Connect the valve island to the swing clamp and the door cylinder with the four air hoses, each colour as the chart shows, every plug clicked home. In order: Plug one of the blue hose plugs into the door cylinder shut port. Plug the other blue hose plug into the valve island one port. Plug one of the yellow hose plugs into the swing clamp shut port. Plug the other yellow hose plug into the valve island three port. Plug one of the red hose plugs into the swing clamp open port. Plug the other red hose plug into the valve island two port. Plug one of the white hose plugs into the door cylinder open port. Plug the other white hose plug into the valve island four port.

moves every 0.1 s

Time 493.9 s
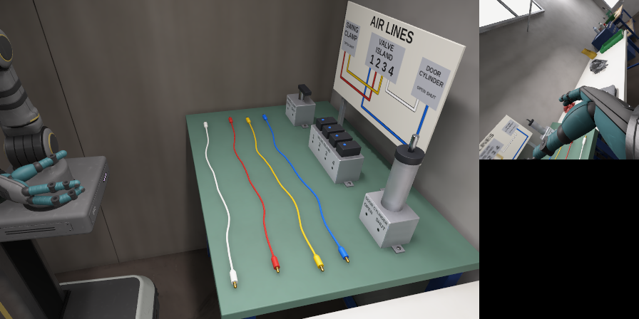C535 R428589366583489555556508418081t513490603i518589604m503590605e366556430

R501500500
Rm500499500
Ri498500500m500484499
Ri496500500m500463488
Ri496500500m501452468
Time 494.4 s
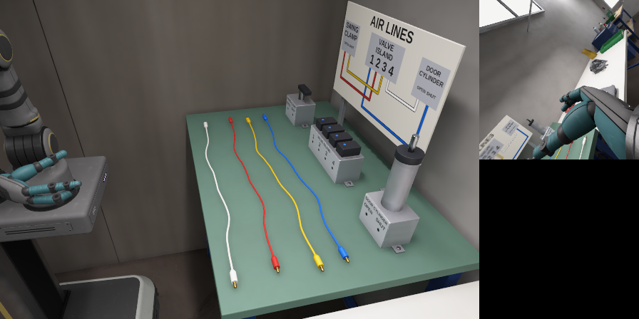C535 R428589366583489555556508418074t513490603i515589604m503564600e366556430

Ri497500500m502462463
Rm502482471
hold
Rm500498494
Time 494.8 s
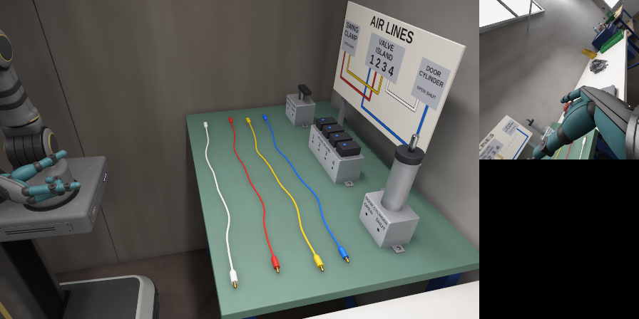C535 R428589366583489555556508418061t513490603i513589604m505537566e366556430

Rm500500496
R501497500
R501490500e500491500
R501481500e500482501
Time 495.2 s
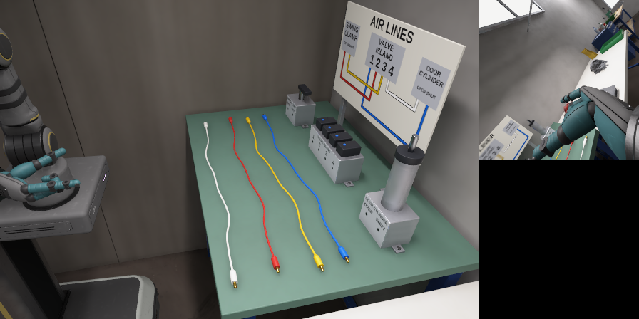C535 R428587366583489555556508418061t513489603i513589604m505537563e366556430

R501473500e500475501
R501470500e499474502
R501471500e499474502
R501477500e500475499
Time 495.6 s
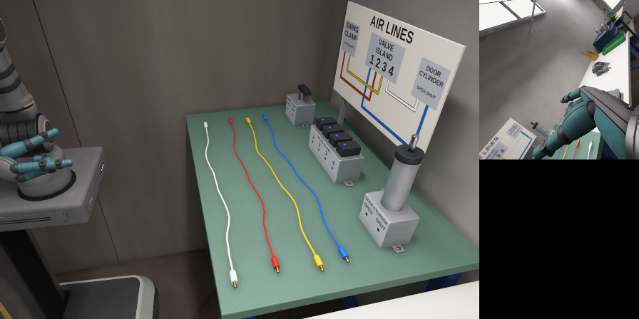C535 R428576366583489555556508417061t513489603i513589604m505537563e366547431

R501486500e501479496
hold
hold
hold
hold
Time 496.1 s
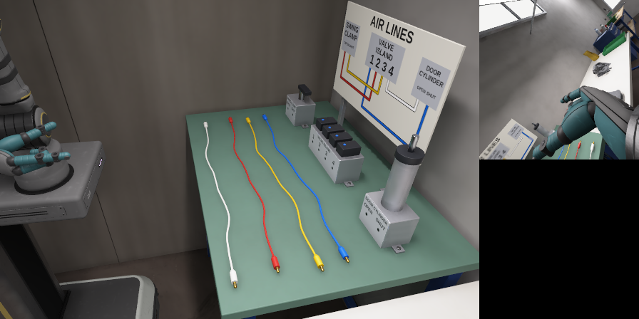C535 R428574366583489555556508418061t513489603i513589604m505537563e366542430

hold
B501500500
B508501501
B520502504
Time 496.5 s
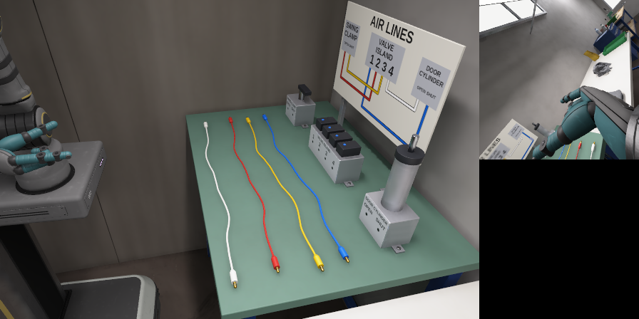C535 R429574366583489555556508418061t513489603i513589604m505537563e368542430

B532503506
B543503508
B552504509
B558505510
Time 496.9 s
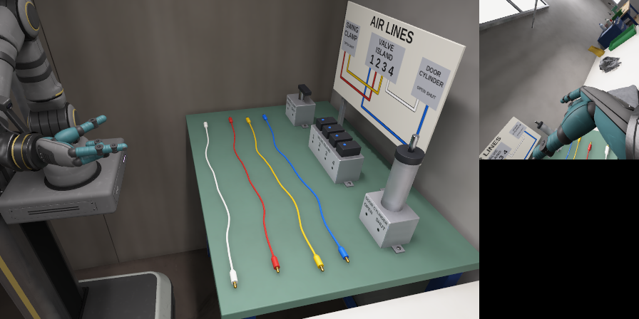C535 R451574373581489557558508419061t513489603i513589604m505537563e385542434

B562506511
B564506512
B563506512
B560505511
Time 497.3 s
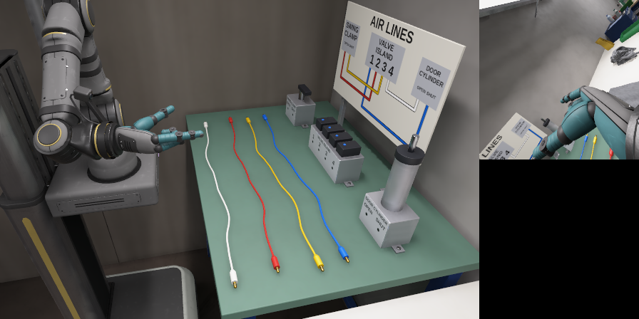C535 R480574383579489560561508421061t513489603i513589604m505537563e411542442

B554505509
B546504508
B536503506
B525502504
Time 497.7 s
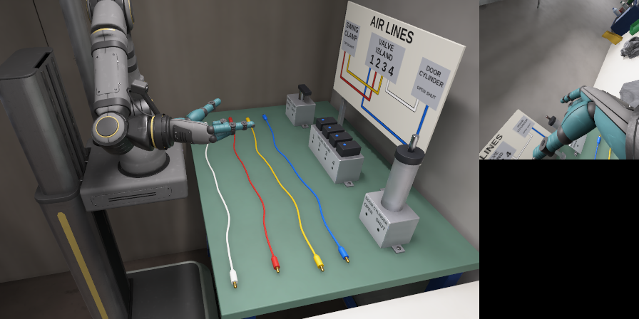C535 R500574390578489562563508423061t513489603i513589604m505537563e431542448

B512501502
hold
hold
R500500500 B500500500
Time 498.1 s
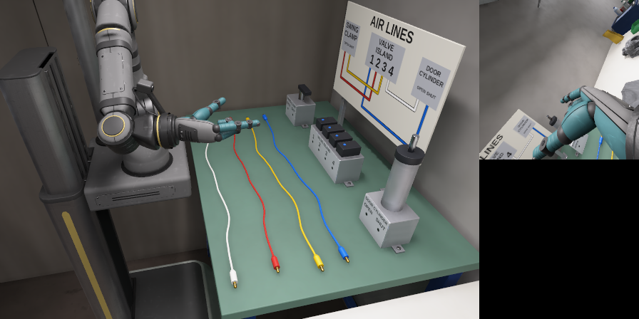C535 R501574390578489562563508423061t513489603i513589604m505537563e434542448

R506505501499500503500
R513516502496499507500
R521530504492498514500
R529547506487497521500
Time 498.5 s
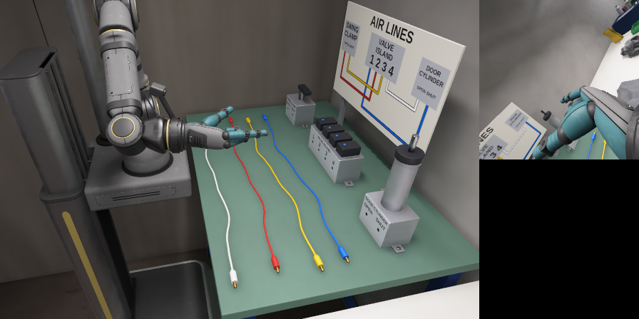C535 R506581391577501563563510423061t513489603i513589604m505537563e435542447

R535562510481495527500
R537575513474492532500
R535583516466488536500
R530587515457484538500
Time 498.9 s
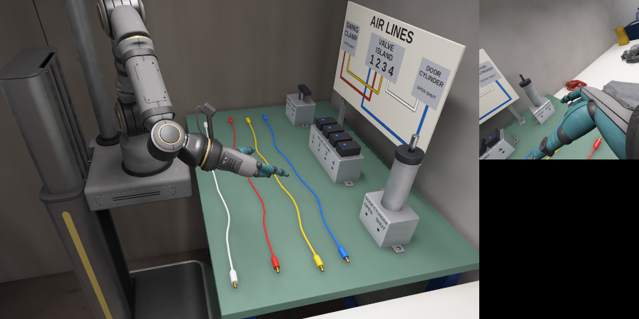C535 R517610396560550562567510427061t513489603i513589604m505537563e439543443

R525584513449479538500e523504493
R521576508443473536500e526505496
R522562502439469532500e529506499
R526545498437466527500
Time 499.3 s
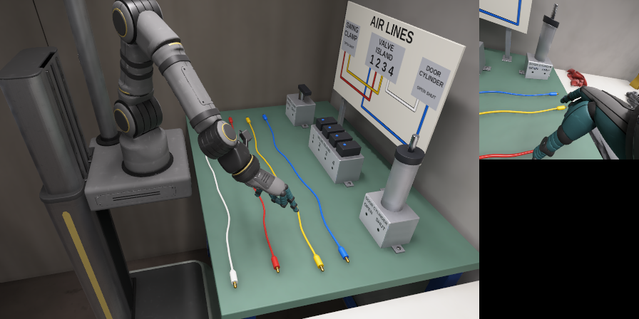C535 R524638397513597520587499451061t513489603i513589604m505537563e448544440

R533527498437465522500
R540511501439465516500
R544498507444466510500
R545489513451470506500
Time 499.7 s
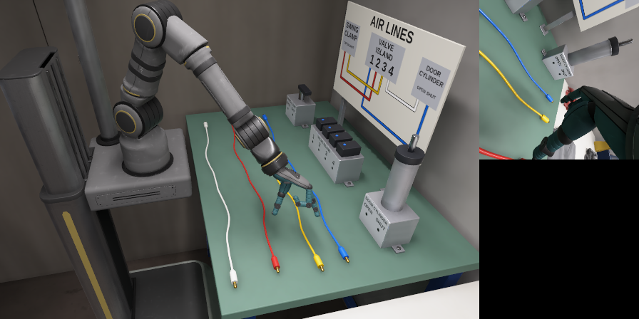C535 R537642395501587451600496495061t513489603i513589604m505537563e457547442

R542485518459474503500
R534485518468480500500
R524488515478486499500
R514492509487492499500
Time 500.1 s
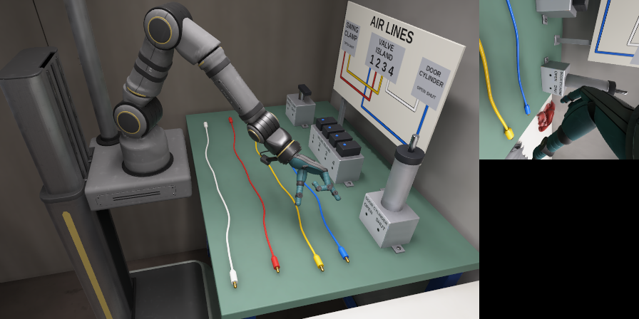C535 R549636400515564424598500519061t513489603i513589604m505537563e463549445

hold
hold
hold
hold
R506506496t500505501i500496501
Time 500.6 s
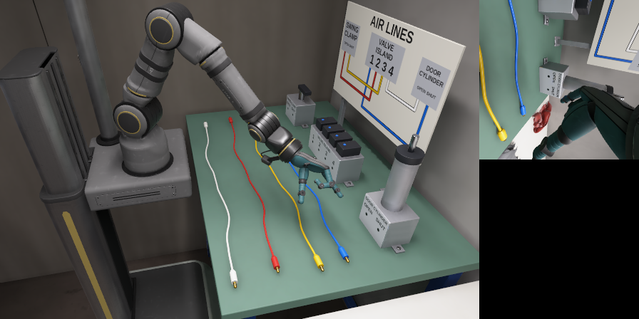C535 R550635401516561423598500521061t513489603i513589604m505537563e463549446

R513513491t500510501i500490501
R520523487t500512501i500488501
R523531485t500513500i500487500
R523536484t500512500i500487500
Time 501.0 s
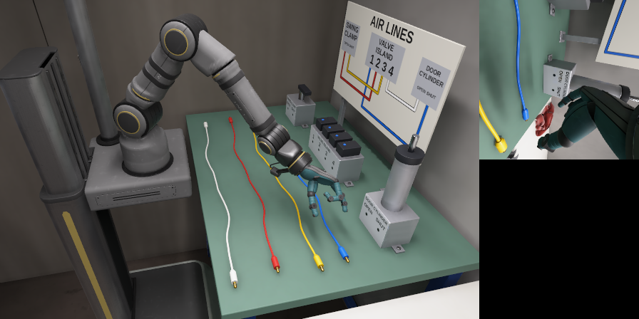C535 R557644396516562423598500520040t513503605i513574605m505537563e471554443

R520538484t500512500i500487500
R514533486t500513500i500488500
R509526489t500512499i500490499m500500499
R505515493t500499500i500499500
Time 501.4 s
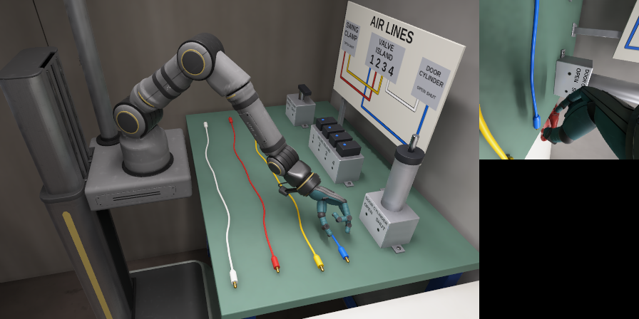C535 R561655392516562423598500520018t513517604i513560605m505537562e480563438

R502507496t500501500i500499500
Rt501508499i501491499
Rt502528492i503473491m500500498
Rt499502500i499500500m500500501
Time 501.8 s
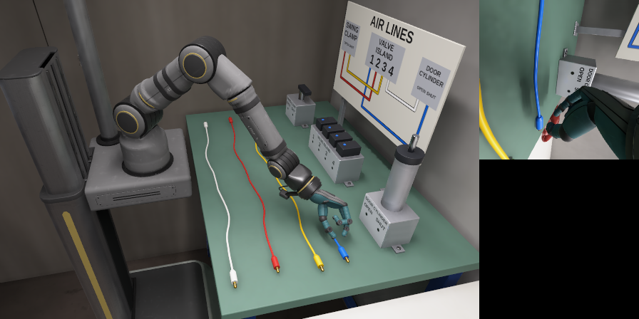C535 R562656391516561423598500521000t514530602i514545601m505537561e481565437

Rt499494501m500500501
R500501498
R501502497
R501504495
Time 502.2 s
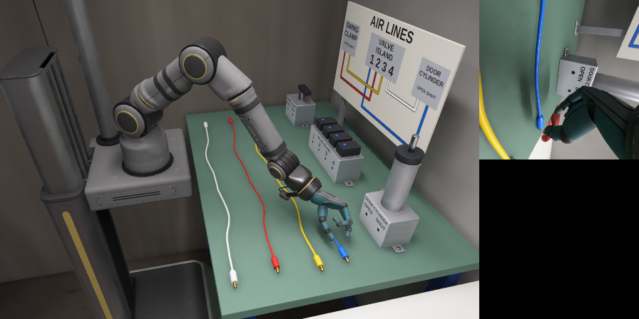C535 R562657390516561423598500521016t512519604i513559605m505537562e481565437

R501504495
R501504494
R501504495
R502504495
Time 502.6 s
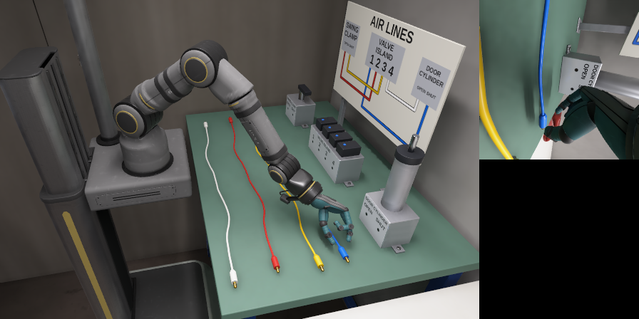C535 R562658388516562423598500521017t512518604i513559605m505537562e482567435

R502504495
R501505495
R501505495
R501505495
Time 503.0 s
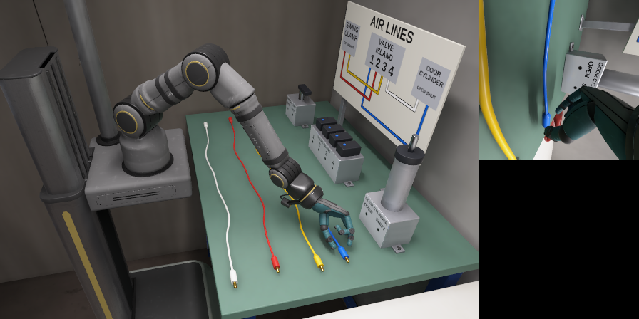C535 R563660387516561423598500521017t512518604i513559605m505537562e483568434

R501505496
R501505496
R501505497
R501504498
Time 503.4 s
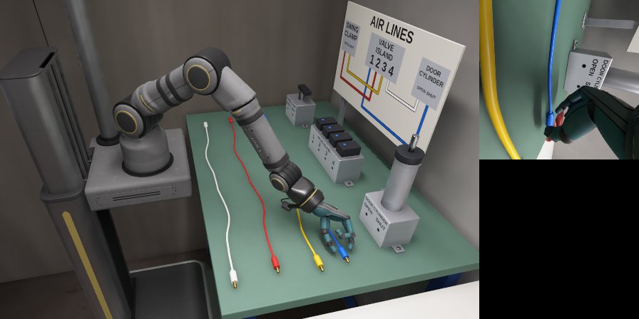C535 R563662385516562423598500521017t512518604i513559605m505537562e484570433

R500503499
R500502499
R500503500
R500503500
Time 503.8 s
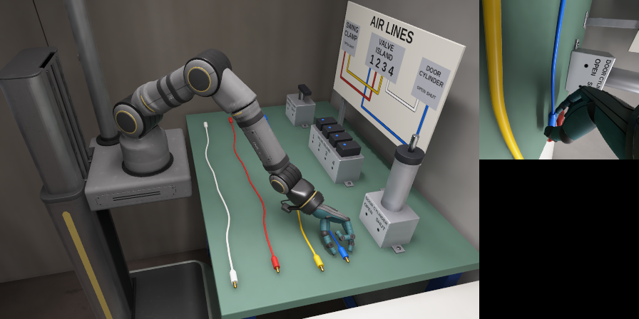C535 R563663385516561423598500521017t512518604i513559605m505537562e484571432

R500503500
R500503500
R500503500
R500503500
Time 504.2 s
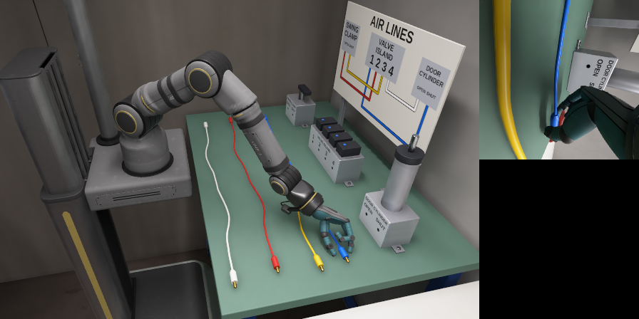C535 R563664385516561423598500521017t512518604i513559605m505537562e485571432

R500503500
R500504500
R500500500
Rt502500501i501501501
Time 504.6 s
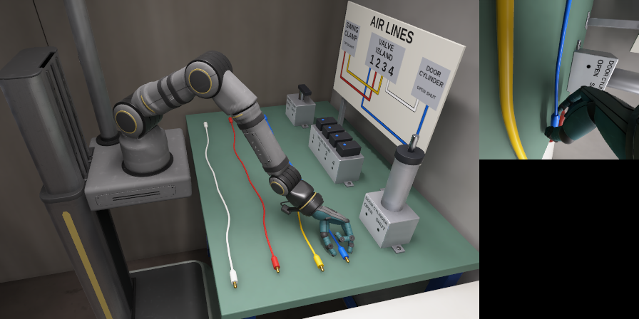C535 R563664385516561423598500521017t512518604i512560605m505537562e485572432

hold
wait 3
R501501500
Rt501504500i500496500
Rt501507500i500494500
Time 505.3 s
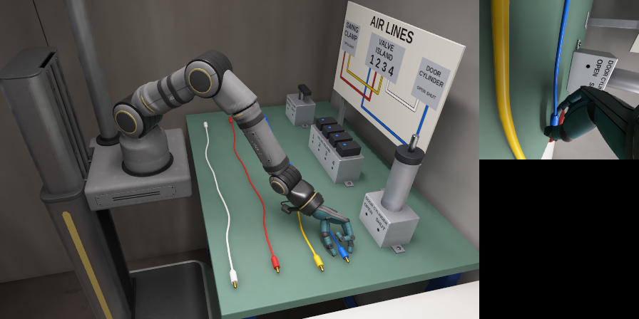C535 R563664385516561423598500521016t512520605i513559606m505537562e485572432

Ri500493500
Rt500507499i500493499
Rt501507499i501492499
Ri501493500
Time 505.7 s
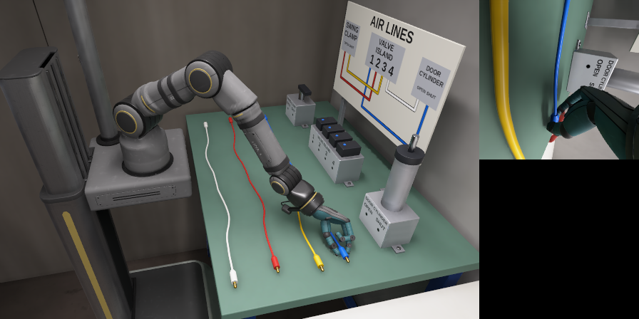C535 R563664385516561423598500521005t512527605i513552606m505537562e485572432

Rt501502500
Rt501503499i501495498
Rt501508497i502491496m500500498
Rt501512496i502488495m500500497
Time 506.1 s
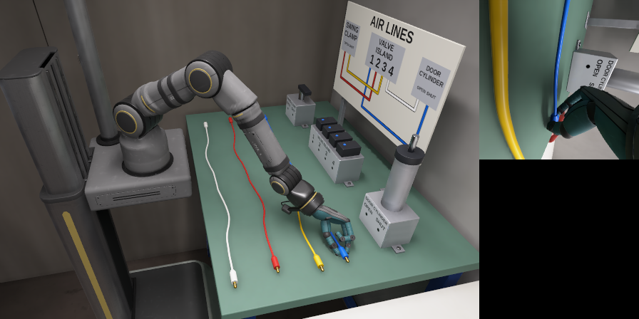C535 R563664385516561423598500521004t513527604i513550605m505537562e485572432

Rt501512496
Rt501512496i502488496m500500497
Rm500500497
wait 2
R500495500t502516494i503483493m500500497
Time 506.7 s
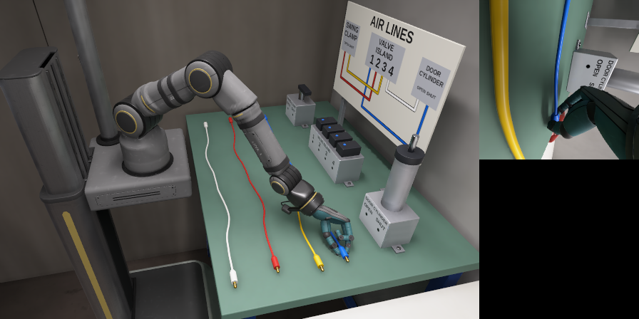C535 R563664385516561423598500521003t513528604i513550605m505537557e485572432

R500490501500499500500t502517494i504482493
R500488501499495499500t502515495i503484494
R499490501498490499500t501509497i500490496m500500498
R499492500496485499500t502507498i495492497m500500498
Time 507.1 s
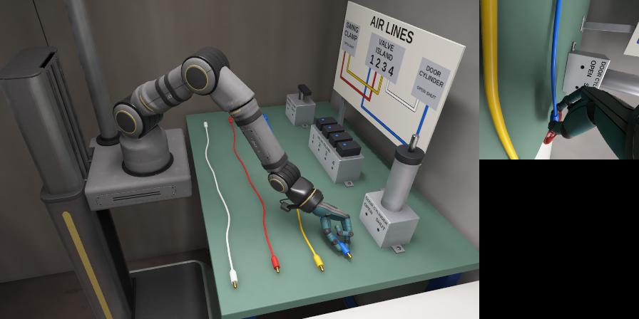C535 R563661385521560423597500526002t511529604i516550605m506537555e482569431

R499494500495482499500t503507498i498492497m500501498
R499494500494480499500
R499494501493479499500t502510497i502490497
R500494501492479500500t502512496i502488496
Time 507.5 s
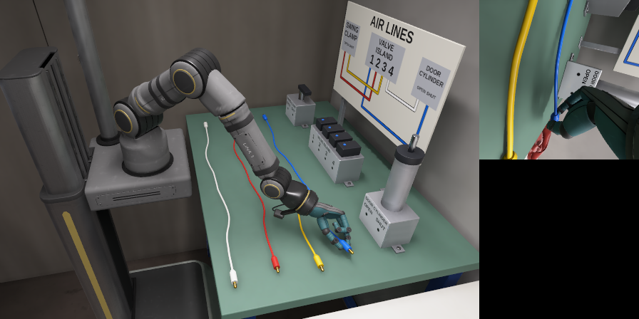C535 R563658386539555426588501547004t513528604i513550605m506538553e478568424

R500495501492479500500t501514496i502486495
R501496501492480501500t501516495i502485494
R500496501492480502500t502517494i503483493
R501496501491480503500t502515495i503485494
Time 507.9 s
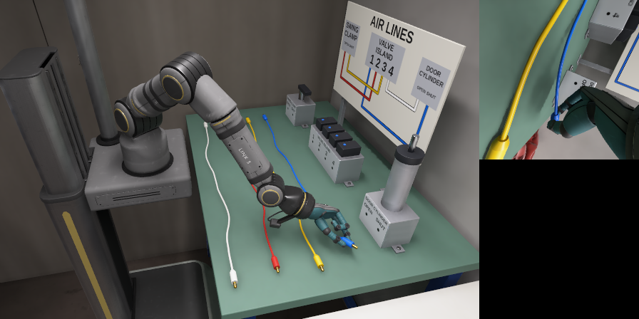C535 R564656386556548433574508567003t513528604i513550605m506538553e474569418

R501496501491479503500t501509497i502490497
R501497501491480504500t500507498i501492498e491504487
R502497501491480505500i501492497
R502498502491480505500
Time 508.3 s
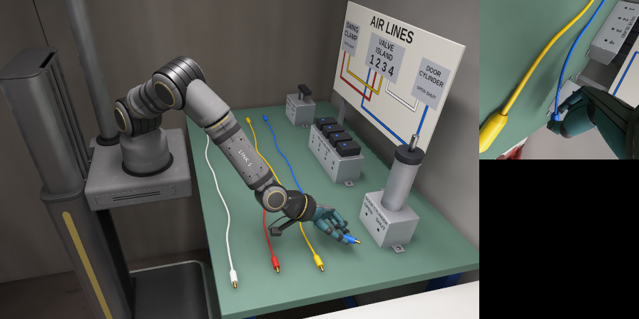C535 R565655387569544443554520582004t513528604i513551606m506538553e470570414

R503497502491480506500
R503498501491481506500
R503498502491481507500
R503499502491481507500
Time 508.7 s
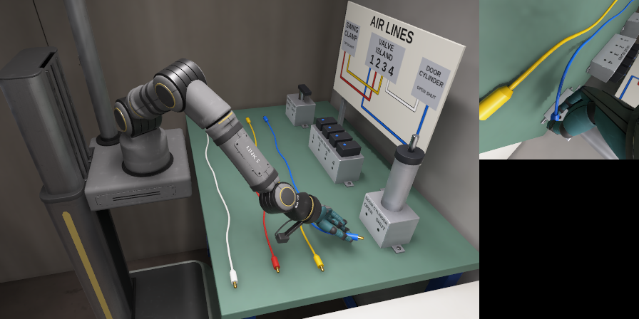C535 R566654388579544456532532589004t513528604i513550605m506538553e472571414

R503499502491481508500
R504499502492481509500
R505499502492482509500
R506499502492482509500
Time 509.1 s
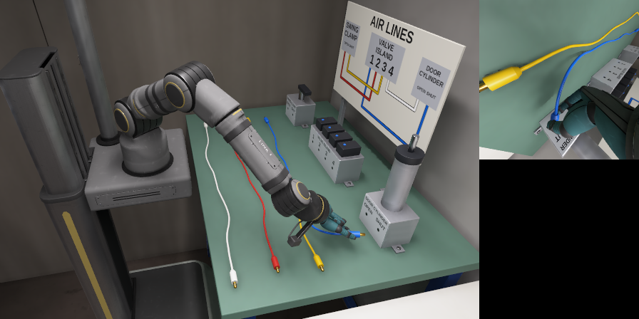C535 R568654389583548470507544590004t513528604i513550605m506538553e476573417

R506500502493483509500
R506500502494486509500
R507501502495489507500
R510502503497493504500
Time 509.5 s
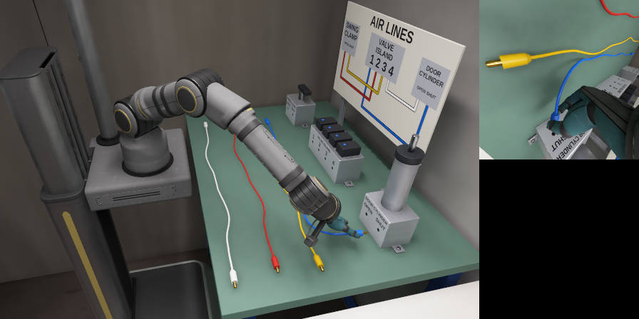C535 R570654390582555482486550585004t513528604i513550605m506538553e481577419

R512504504
R510503504
hold
hold
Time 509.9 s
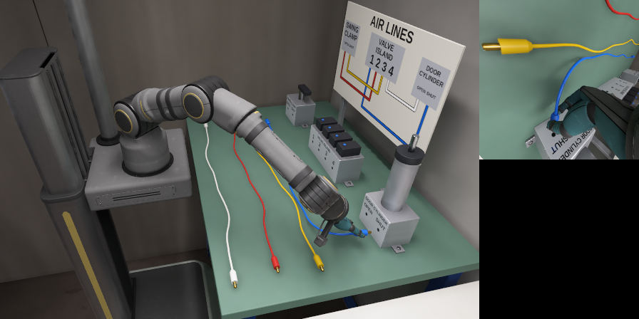C535 R573656392581556484482551584004t513528604i513550605m506538553e484581420

hold
R502500501500499499500
R505500501500497499500
R506500502500496499500
R507500502500496499500
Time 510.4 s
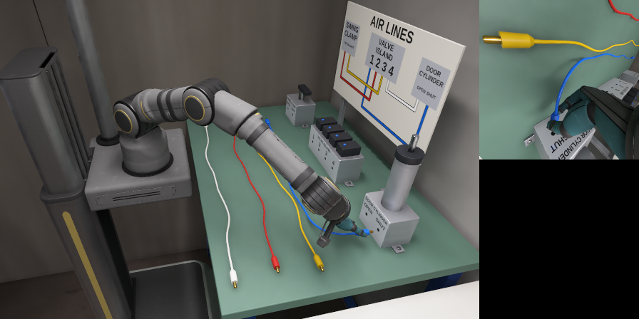C535 R574656392582555486481551584004t513528604i513550605m506538553e484583419

R507500502
R507499502
R507500502
R506500502
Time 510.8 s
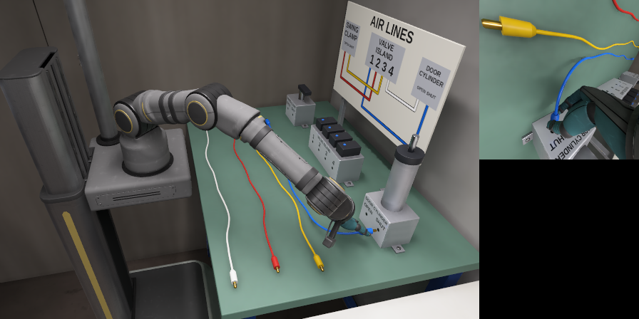C535 R577656393583554487479551584004t513528604i513550605m506538553e485585419

R506499501
R506500501
R507499500
R507499500
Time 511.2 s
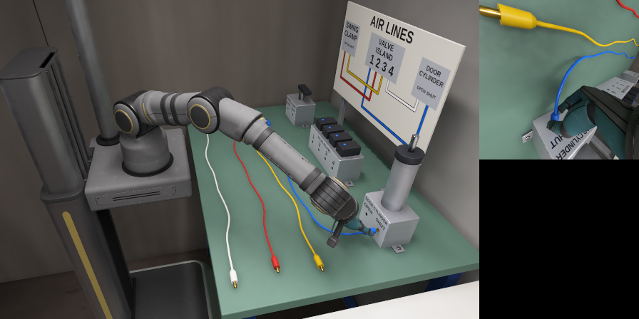C535 R579656393583555487479551584004t513528604i514550605m506538553e486588420

R507499501t499509497i501491497
R507500502t499511497i501489497
R506499502500500499500t500513496i502487496
Rt500514495i502485494
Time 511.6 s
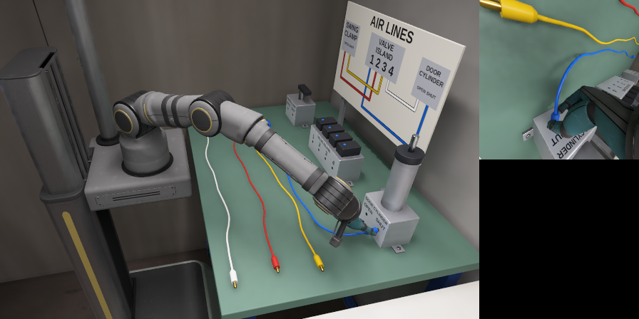C535 R580656393583555487479551583003t513529604i513551605m506538553e487589420

Rt501515494i503483493
Rt501517493i503481492
hold
Rt501521491i503478490
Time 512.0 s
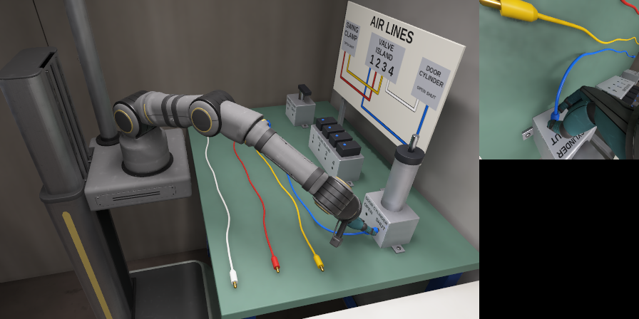C535 R580656393583554487479551583002t514529604i515550605m506538553e487589420

R505499502t504533482i506467479m500500501
R506499502t505538477i507463474
R508499503t505538476i508462473
R508499503
